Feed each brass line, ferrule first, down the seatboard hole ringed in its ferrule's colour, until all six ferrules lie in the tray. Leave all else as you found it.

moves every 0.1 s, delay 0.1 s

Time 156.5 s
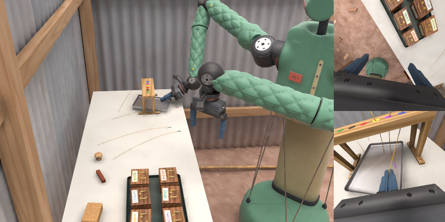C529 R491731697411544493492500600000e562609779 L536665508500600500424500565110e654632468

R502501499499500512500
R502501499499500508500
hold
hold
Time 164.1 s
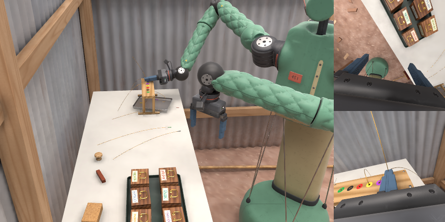C529 R467702709401515491491500600000e583613789 L536665508500600500424500565110e654632468

R496481503
R497483502
R499489501
R500495500500500501500
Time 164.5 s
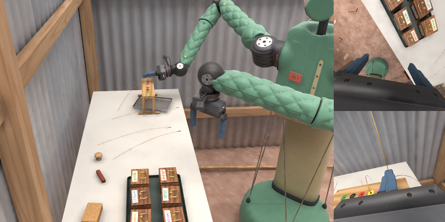C529 R465695710401515491491500600000e586610790 L536664508500600500424500565110e654632468

hold
hold
hold
R500493501
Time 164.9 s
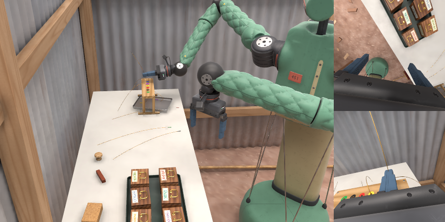C529 R465696710401514492491500600000e586611790 L536665508500600500424500565110e654632468

R498488501
R497486501
R498488501
R499491501
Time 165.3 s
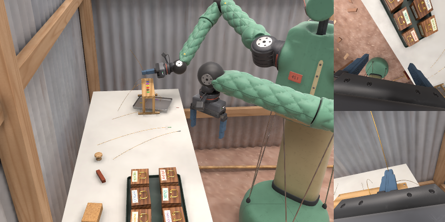C529 R463691710401514492491500600000e587609790 L536664508500600500424500565110e654632468

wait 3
R501499500500500500516
hold
hold
R502498501
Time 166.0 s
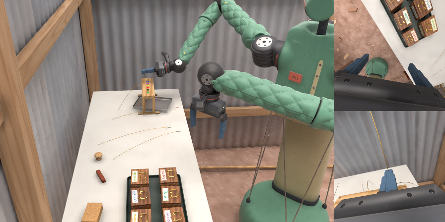C529 R463691710401514491491500600000e587609790 L536665508500600500424500565110e654632468

hold
hold
hold
hold
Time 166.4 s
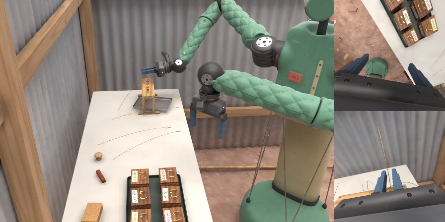C529 R463691710401514492491500600016e588608790 L536664508500600500424500565110e654632468

R508499500500500498500
R521502500500500495500e503487497
R534505498501500490510
R542509497501500486500
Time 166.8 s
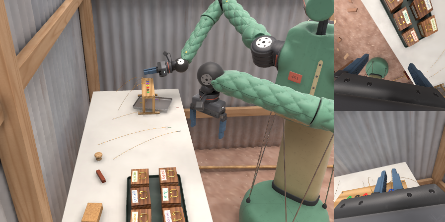C529 R471693710403522492492500600016e591602789 L536665508500600500424500565110e654633468

R541512495501500483500
R536514494502500481500
R528515492502500481500
R523517491501500481500e477462475
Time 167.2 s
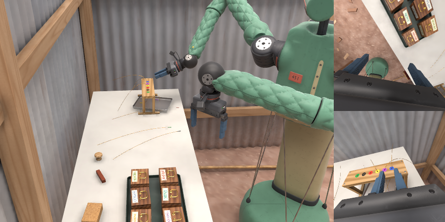C529 R486699707412547493492500600026e593587783 L536664508500600500424500565110e654633468

R517518491501500481500e469466472
R515520491502500481500e464469470
R513523490502500481500e459474467
R510526490501500482500e455479465
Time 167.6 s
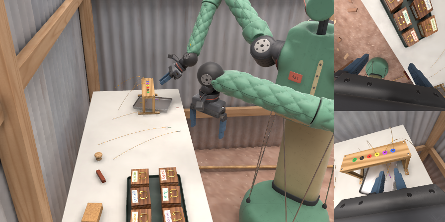C529 R492708703428570494492500600026e581573771 L536665508500600500424500565110e654632468

R507528491501500482500e451483463
R505529491502500483500
R503527492501500485500
R502521494501500488500
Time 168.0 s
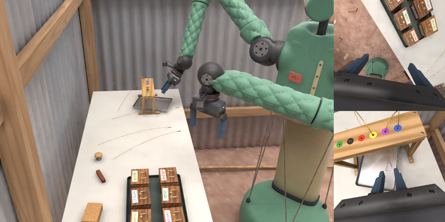C529 R493721699448585496492500600026e563568757 L536665508500600500424500565110e654632468

R502511497501499493500
hold
hold
R502498501
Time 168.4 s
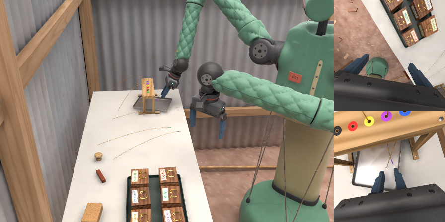C529 R494724698453588496491500600026e558567753 L536664508500600500424500565110e654632468

hold
hold
R501499500
hold
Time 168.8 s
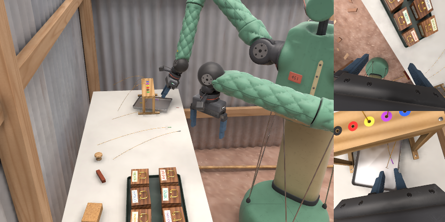C529 R494725698453588496491500600026e557567753 L536665508500600500424500565110e654632468

hold
hold
hold
hold
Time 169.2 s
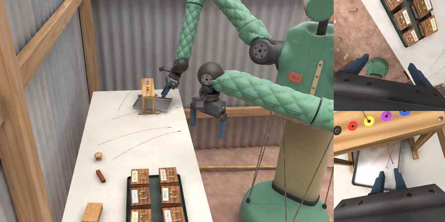C529 R494725698453588496491500600026e558567753 L536664508500600500424500565110e654632468

R501500500500500496490
R501503500500500492500
R501504499501500490500
R501505498501500490500e470487457
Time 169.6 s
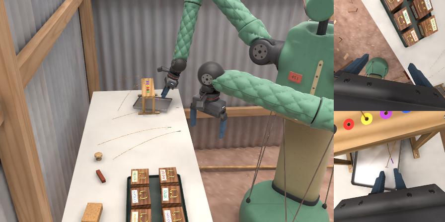C529 R494726698462592497491500600016e552562743 L536665508500600500424500565110e654632468

R502504498501500490500
R502504499500500491500
R501503500501500491500
R501503499501500492500
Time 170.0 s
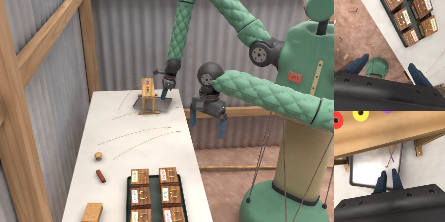C529 R494729698475597498492500600016e541555723 L536664508500600500424500565110e654632468

R499503499501500492500
R499504499500500493500
R497504499500500493500
R497503500500500494500
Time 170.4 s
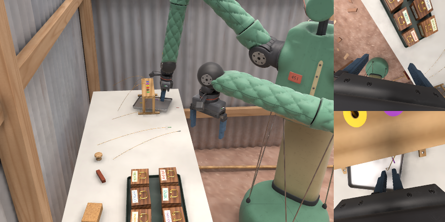C529 R492731697487599499492500600016e530553696 L536665508500600500424500565110e654632468

R497503500501500495500
R499503500500500497500
R500502501
R501501502500500500500
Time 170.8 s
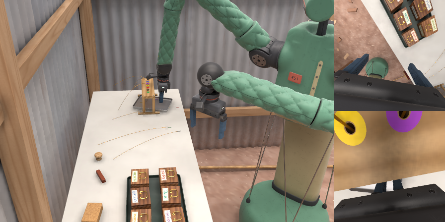C529 R491733697491600499492500600016e525555682 L536665508500600500424500565110e654632468

R501501502500500500484 L502498501
hold
R501500501
R501501500 L501499500
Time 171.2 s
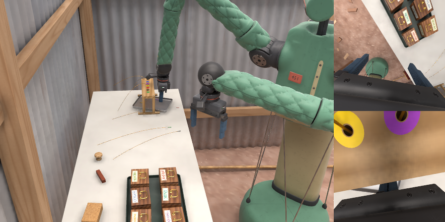C529 R491733697492600499492500600000e524555681 L536665508500600500424500565110e654632468

hold
R501500501500500503500 L502498500
R502500501500500506500
R502500502499500507500
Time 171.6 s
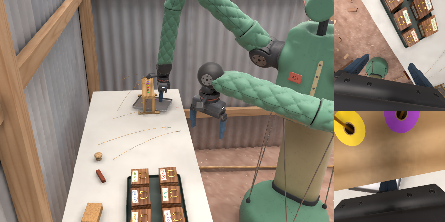C529 R491732697488599499492500600000e527555691 L536665508500600500424500565110e654632468

R502500503499500508500 L502497502
R502500501499500508500e515514565
R502500500499500508500 L501499500
R502500499500500508500
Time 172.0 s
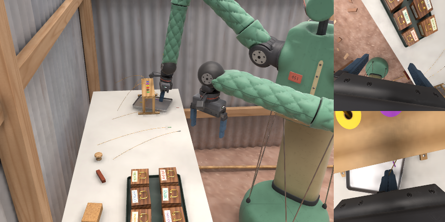C529 R491732697477597498491500600000e537558721 L536664508500600500424500565110e654632468

R503500499500500508500e513522547
R502500499499500510500e514526547
R502500499498500511500 L502498500
R502500500498500513500e513530542
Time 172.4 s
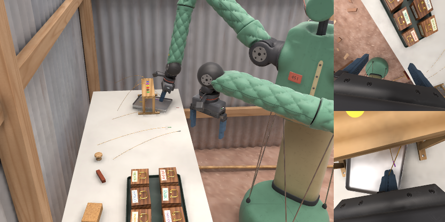C529 R491732697464593497491500600000e546566742 L536665508500600500424500565110e654632468

R502500500499500515500e511532540
R503499499499500517500e510535538
R503500499498500518500
R503500499498500519500
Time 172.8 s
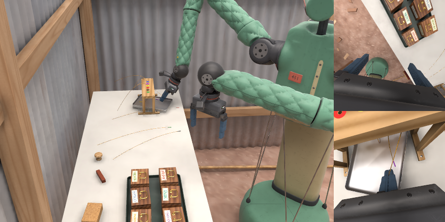C529 R491732698443582495491500600000e553578759 L536664508500600500424500565110e654632468

R503500499498500519500
R502500499498500518500
R502500498498500518500
R503500498498500517500e494537511
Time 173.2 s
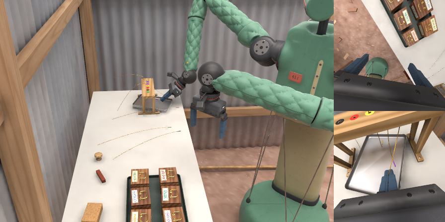C529 R492731697423563494492500600000e557592769 L536664508500600500424500565110e654632468

R503500499498500517500
R503500499498500515500
R502501499499500511500
R502501498499500507500
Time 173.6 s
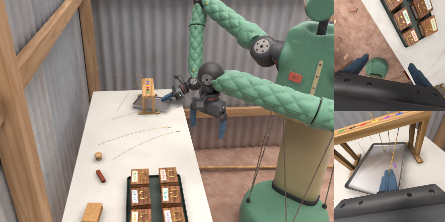C529 R492731697411545492492500600000e554602772 L536664508500600500424500565110e654632468

R502501499
R502501499500500500500
hold
hold
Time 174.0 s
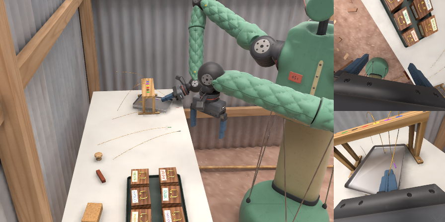C529 R492731697410542493492500600000e554603772 L536665508500600500424500565110e654632468

hold
hold
hold
hold
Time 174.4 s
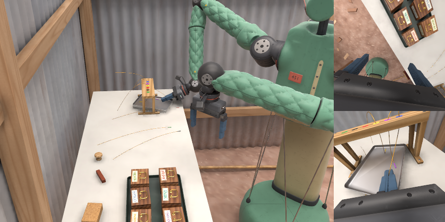C529 R492731697410542493492500600000e554603772 L536664508500600500424500565110e654632468

hold
hold
hold
hold
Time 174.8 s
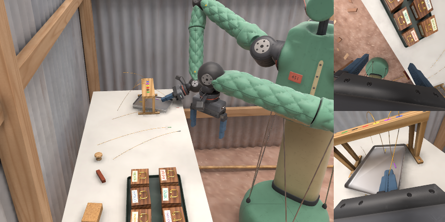C529 R492731697410542493492500600000e554603772 L536664508500600500424500565110e654632468

hold
hold
hold
hold
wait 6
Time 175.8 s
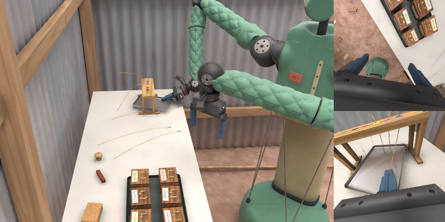C529 R492731697410542493492500600000e554603772 L536664508500600500424500565110e654632468

hold
hold
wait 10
R502499499
R502498499500500500516
